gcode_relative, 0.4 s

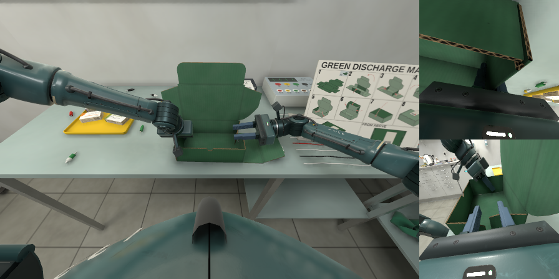R 502 -100 75, 3 98 -17, 100 -2 9, 37. L 522 111 32, 51 -1 -86, 1 100 -1, 15. Base. Head 0 46. Camera 108 0 439, 70 0 -72, 0 -100 0

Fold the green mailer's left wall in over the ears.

T1 G91 G1 X0.0 Y0.0 Z0.0 A0.0 B0.0 C0.0 S38.4
T2 G91 G1 X0.2 Y0.6 Z-1.1 A-0.2 B-0.2 C0.1 S6.0
